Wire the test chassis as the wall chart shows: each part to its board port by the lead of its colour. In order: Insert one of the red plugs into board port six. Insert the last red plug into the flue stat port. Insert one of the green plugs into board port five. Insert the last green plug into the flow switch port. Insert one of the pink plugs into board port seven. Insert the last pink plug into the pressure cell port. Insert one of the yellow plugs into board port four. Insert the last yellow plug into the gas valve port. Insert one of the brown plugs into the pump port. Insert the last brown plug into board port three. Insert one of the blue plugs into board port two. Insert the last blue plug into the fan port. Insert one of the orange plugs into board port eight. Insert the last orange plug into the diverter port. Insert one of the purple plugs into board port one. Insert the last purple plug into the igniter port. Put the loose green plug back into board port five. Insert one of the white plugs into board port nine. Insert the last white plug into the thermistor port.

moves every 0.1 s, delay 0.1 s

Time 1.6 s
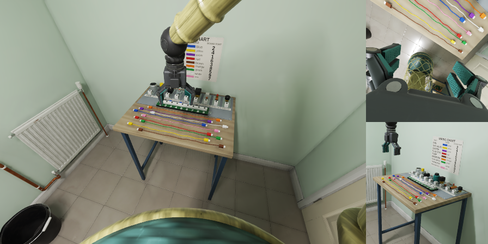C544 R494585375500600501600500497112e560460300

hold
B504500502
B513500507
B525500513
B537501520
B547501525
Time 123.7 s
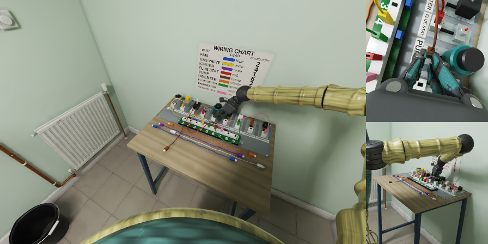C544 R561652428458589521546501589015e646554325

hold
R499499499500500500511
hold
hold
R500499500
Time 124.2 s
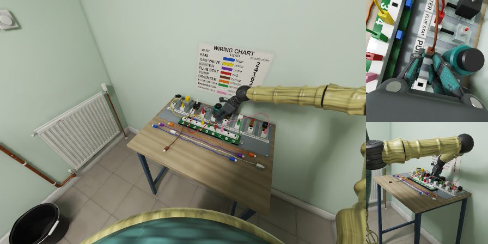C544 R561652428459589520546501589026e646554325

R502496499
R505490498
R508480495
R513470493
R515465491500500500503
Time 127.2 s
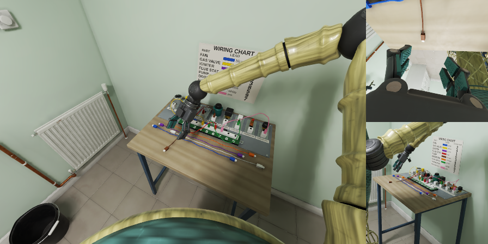C544 R489629369451583472555504416078e604514339

R475522485492516509500e510532511
R485527491494511509500
R493527496496506508500
R497522498498502506500
R498513499499501504500
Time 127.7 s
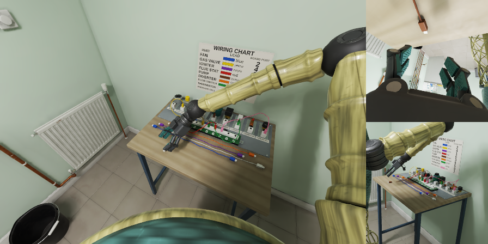C544 R479640363435572475535499406078e607529344

R499506500
hold
hold
hold
R500501502499496503493
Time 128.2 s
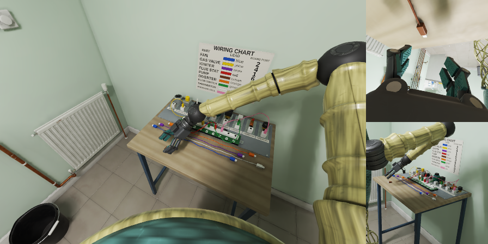C544 R479644363433570475535500406078e610534345

R500503505497492505484
R501506507495490506500
R501507508495489507491
R500507508494488508500
R500506508494488509490
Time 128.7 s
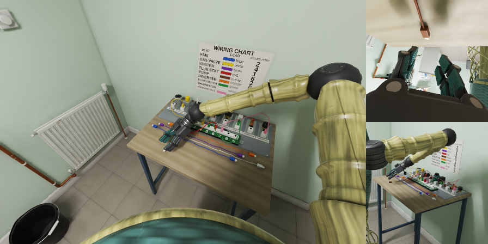C544 R480646366432561459550497413053e613549347

R501506508494488508500e497540506
R501506508495488508490e493535506
R500506508495489508500e488531507
R500506508494489508493
R501507508495489507500
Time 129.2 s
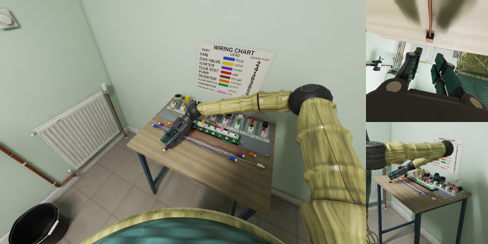C544 R481649371435545438568498427030e610568351

R500508506495489507497
R499509504496492505500
R498511501498496503500
R499511499
R499510499
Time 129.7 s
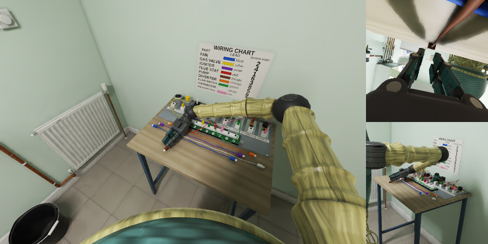C544 R481655373441534427578500438024e601580354

R499505500
hold
R500500499500499500484
hold
hold
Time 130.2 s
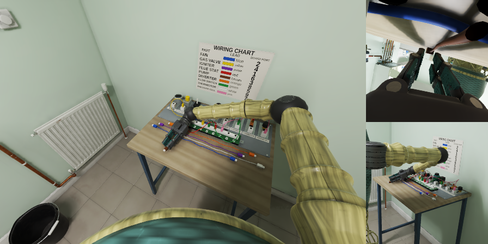C544 R481656373442534426579500438024e600581354

hold
hold
hold
hold
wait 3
R500491500
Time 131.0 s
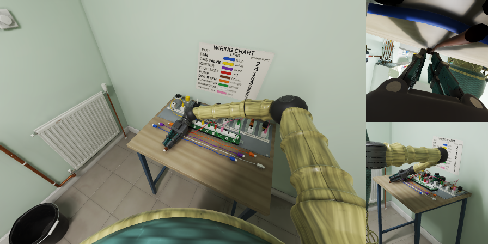C544 R481656373442534426579500438015e600581354

R500481500e506489498
R501469501501501498500e510481497
R502462504502503497500
R507460510505508493500
R512462515508512488500
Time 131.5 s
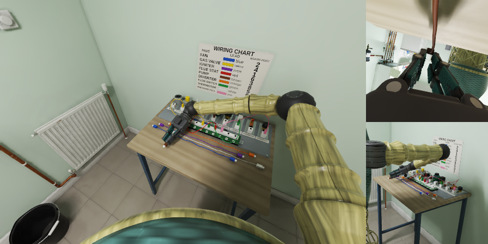C544 R481645374441537428577499436015e604574353

R517466520511516483500e521438485
R519472523512518481500e514433483
R520474525512519480500e507429481
R519476524512519479500e496428481
R519480525511519477500
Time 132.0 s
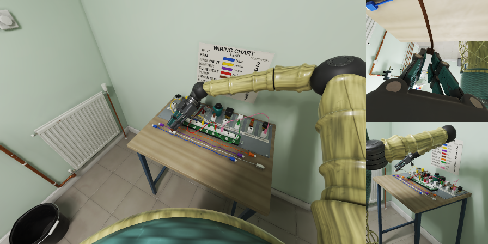C544 R491626386440570460550494413015e612532343

R521482526509519476500
R522486526506520475500
R522489526505520474500
R522492526503520473500e435446487
R522495526501520473500e430459491
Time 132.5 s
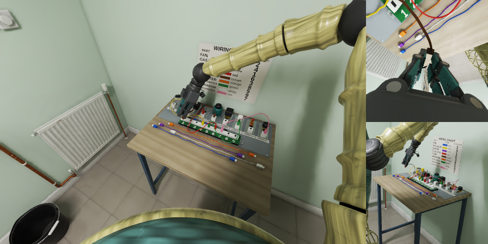C544 R503618400468594489511492401015e588497334

R523498526500521472500e424471495
R522500525499521473500
R520502523498520474500
R518505522498518475500
R515515518498515479500
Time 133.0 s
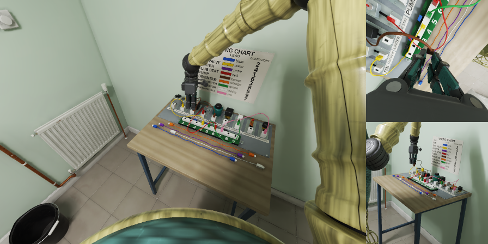C544 R515617414511599491469495405015e551491334

R511525513499512484500e460526515
R507532508500507490500e475526515
R502534502e486522513
R499529499500500499500e493517510
R499521499
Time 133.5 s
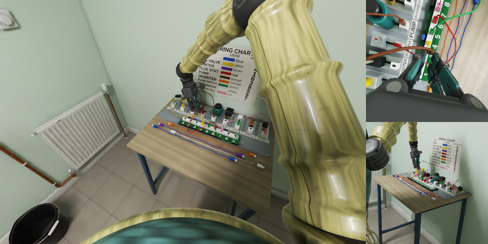C544 R520631419529595486454501411015e539502341

R499511499
R500504499
hold
hold
R498507502
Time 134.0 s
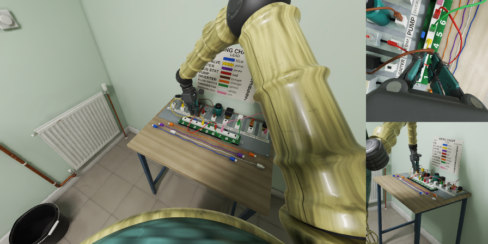C544 R520635419529595487454502411015e538504342

R497514504
R496519504
R496520503
R497517502500500500500
R499513501e500510506
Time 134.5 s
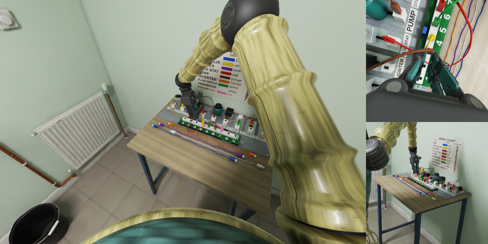C544 R518643420530594486454501411015e536511345

R500509500e501507504
R500508500e500506503
R499507499e499504502
R499506500e499504502
R500505500500500500500e500503502
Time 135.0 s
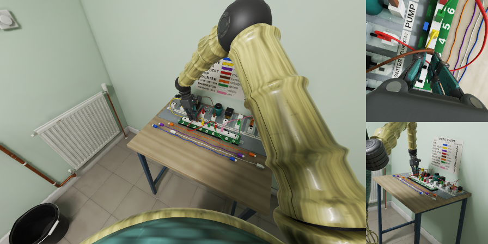C544 R518648421530594486454501411015e535514347

hold
hold
hold
R500505500
R500508500
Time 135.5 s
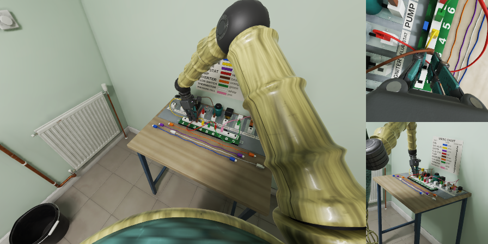C544 R518649421530594486454501411015e535515347

R500510500
R500511500
R500510500
hold
R500507499
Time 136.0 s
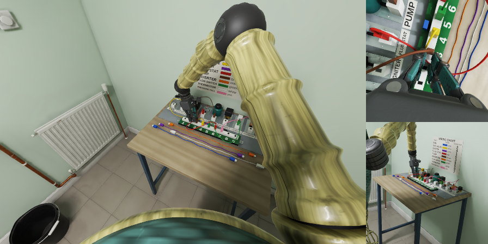C544 R518650421531594485454502411015e534516348

R500504499
R500501499
R500499500
R500499500
R500498500
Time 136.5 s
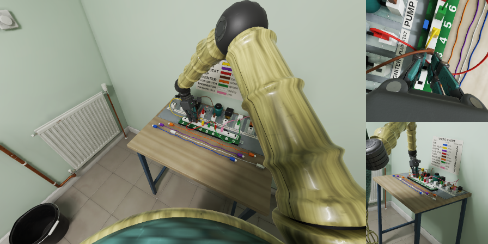C544 R518650421530594486454501411015e535515347

hold
hold
R500498500500500500511
hold
hold
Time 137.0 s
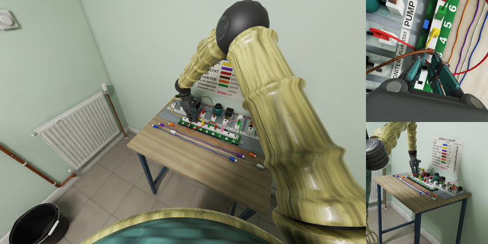C544 R518650421530594486454501411026e535515347

hold
R499497500
R497490501
R493479503e501492496
R490470504e501487493
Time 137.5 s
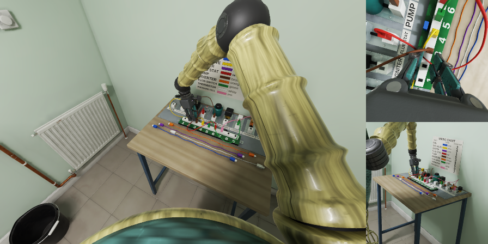C544 R517646421530594486454501411026e535514346

R488463505500500500503e499485492
R485460506500500501500
R480463503502500505506
R472467499506500511500
R466474495509501517506e522472486
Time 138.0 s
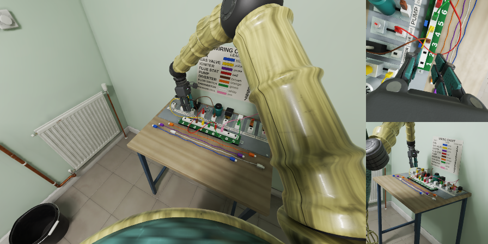C544 R507625423522597490454502411034e537501339

R462482491510501521500e532475488
R460491489511501524505e535480490
R457498488512501526500e536486493
R456504488513501525505e534495498
R456510488513501524500
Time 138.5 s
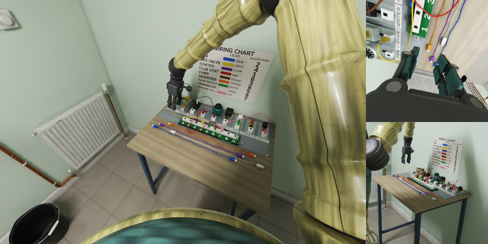C544 R484621418480597512452501412051e552492335

R457518487512500523500
R459525487511500522500e516520514
R463529489510501521500
R469531491510501518500
R477533493509501515500
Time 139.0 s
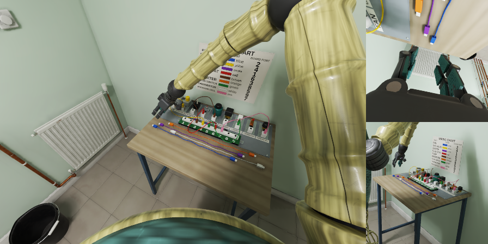C544 R465631412449581529451500413050e559499341

R486534495507500513500
R493530497505500510500
R498524498503500506500
R499514498502500503500
R499506499
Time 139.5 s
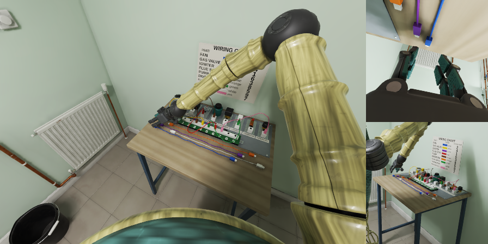C544 R459647410436567536451500413050e568521351

R500502499500500501500
hold
hold
hold
hold
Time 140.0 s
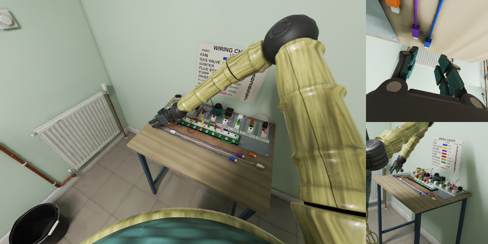C544 R459647410435567536451500413050e569522352

R499500500
hold
hold
R500501500502500503496
R500503501504500507487
R500505502506499510500e533537508
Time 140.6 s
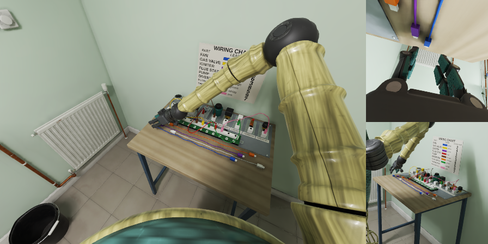C544 R459648411433564538451500413043e571523353

R500506503507499512492
R499506502507500513500
R500505502507500513495
R500506503507499512500
R500507503506500510497
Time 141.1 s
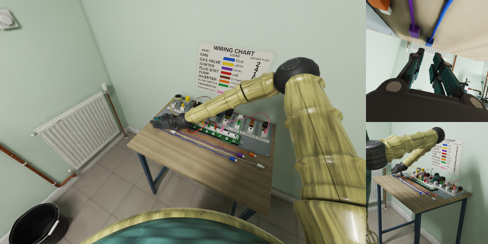C544 R458651412420542544452500412024e593554356

R500509502504500507500
R499509501502500504500
R499510500501500502500
R498509500
R499505500
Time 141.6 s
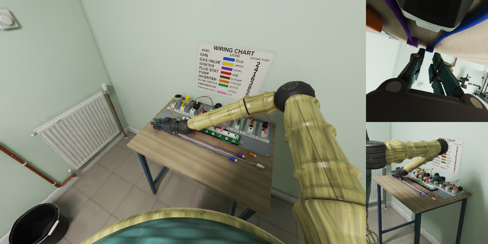C544 R458656413418534546452500413021e598567355

hold
hold
R500500500500500500486
hold
hold
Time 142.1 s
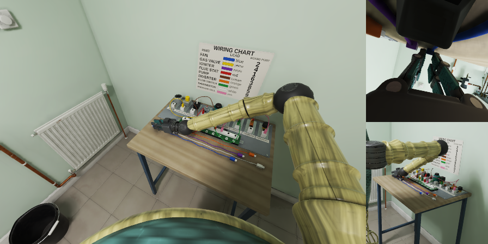C544 R458656413418534546452500413015e599569355

hold
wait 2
R499492500
R500483500
R501472500499500499500e501469498
R503464501499500497500e498456497
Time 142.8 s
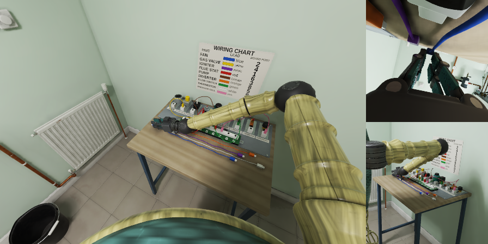C544 R458652413418534546451500413015e599562355

R508463502496499493500e497445494
R513464503494499489500e493437491
R517469504492499486500
R519474504491500485500
R520478505491500483500
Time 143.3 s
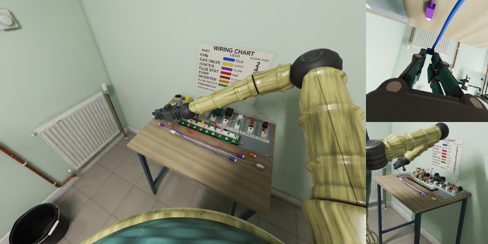C544 R464635414423549542453500412015e596537351

R523478506490500480500
R528476507488500477500
R532477507487500474500
R533480507486500473500e441450475
R534485508485500472500e442467481
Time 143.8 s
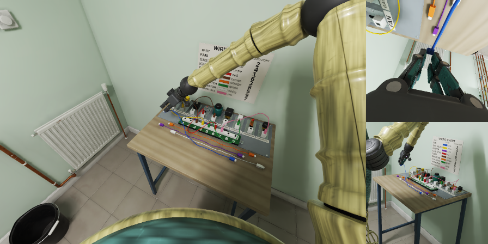C544 R480621417451583526453500412015e569494336

R535489509485500471500e441480488
R535493508486500471500e442492494
R535497508486500471500e443504500
R534501507486500472500e448514505
R533505507487500473500e452522510
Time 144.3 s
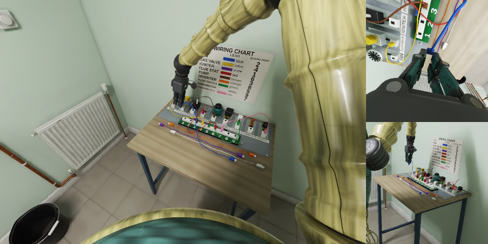C544 R499617421499600501453500412015e542492334

R526513506489499477500e461527512
R519522504492499482500e470530514
R512530502495500489500
R505533501498500495500
R501528500
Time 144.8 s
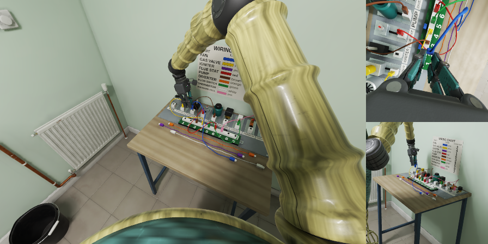C544 R510627424530594485453501411015e528506341

R500521499
R500513499
hold
hold
hold
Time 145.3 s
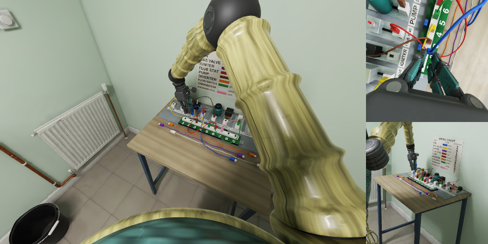C544 R510636423531594486454501411015e527509342

hold
hold
hold
hold
R499506502
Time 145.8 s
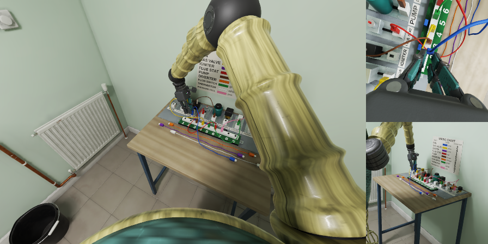C544 R510635424531594486454501411015e527509342

R498514504
R497520504500500499500e498517508
R496520504
R497516503
R499512501500500500500
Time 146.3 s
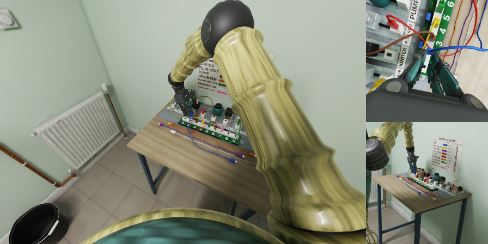C544 R509644425532594485454502411015e525517346

R500509500
R500508500
R500507500
R499505499
R500505499
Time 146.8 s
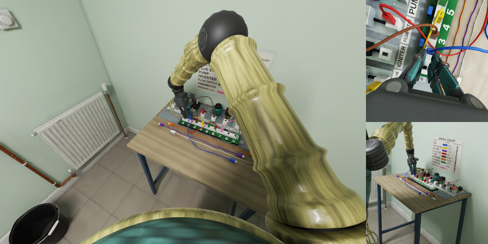C544 R509648426532594485454502411015e524520347

R500504500
hold
hold
R500504500
R500507500501500502500
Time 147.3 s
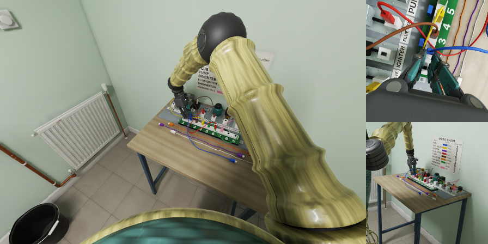C544 R509648426532594485454502411015e524520347

R500509500
R500511500
R500512500501499502500
hold
R500506500
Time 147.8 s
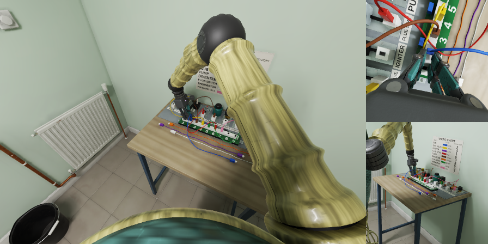C544 R509650426531594486454502411015e524521348

R501504500500500502500
R501501500
R500499500
R500498500
hold
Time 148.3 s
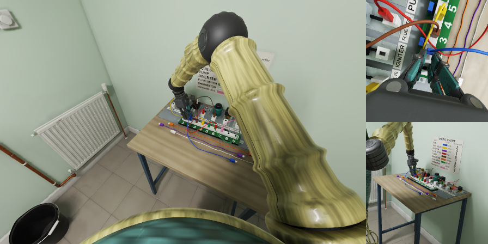C544 R509650426530594486454501411015e525520347

R500498500
hold
hold
R500498500500500500511
hold
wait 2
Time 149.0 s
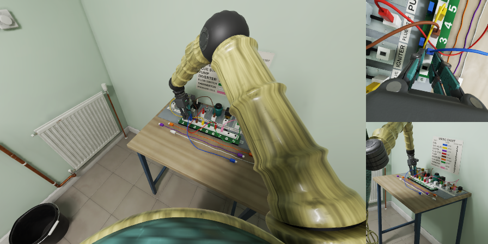C544 R509649426529595486454501411026e526519347

R498496500
R496489501
R493479503e501491496
R490469504e500488495
R489462505500499500503e499484492
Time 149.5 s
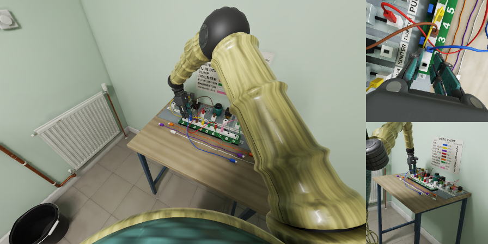C544 R507643427530595486454501411026e525516345

R489459504499497500500e500483491
R495462498499491503506
R505470489498482507500
R514479481497476509505
R519488477496472510500e547471490
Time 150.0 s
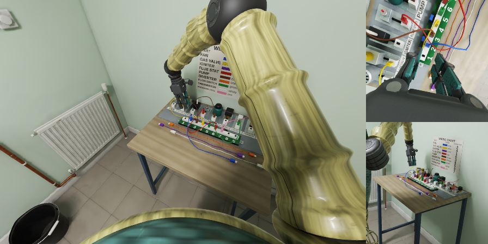C544 R505625426527596489468498405033e530504340

R520494476496471511505e555476492
R521496476496471511500e557481492
R522495475496471511504e559487492
R521495474496471511500e562493492
R521496475495471510500e561499493
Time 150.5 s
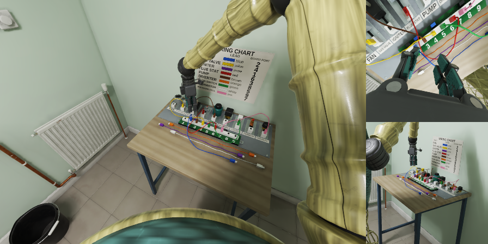C544 R516620411510599494529491405047e565491334

R522498475494470509503
R522499475493470509506
R522500474491471508500
R522502474491471507500e547517498
R522504474490471506500e541519499
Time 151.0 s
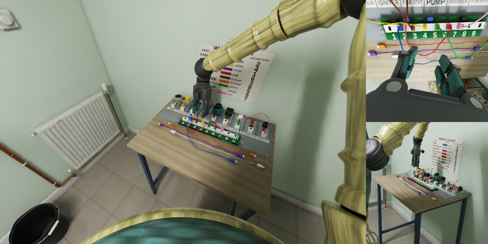C544 R527619399500599486573491433053e589493331

R522505474489471504505e532518500
R521506474489471503500e525517502
R521508474489471502503e519516503
R522509474488471500500e512514504
R522510474487471499500e506513505
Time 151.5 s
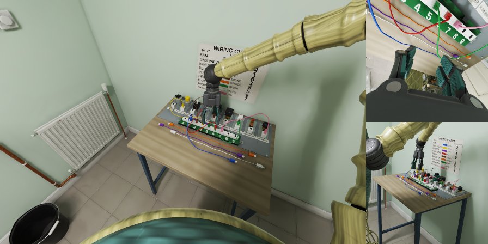C544 R539622384505595469598490485061e606502331

R522511474487471498500e502511506
R522512475488472497500e499509506
R522512475488472497500e496508507
R522512475487471496503e495507507
R522512476487471496500e494506507
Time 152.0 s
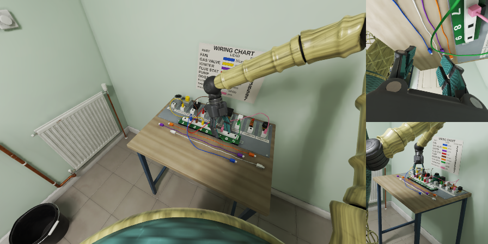C544 R553629369531585457588491546061e609509334

R521515477488473496500e492507508
R519518479489476495500e490509510
R514523483490481495500
R509527489491487494500
R505527494493493494500
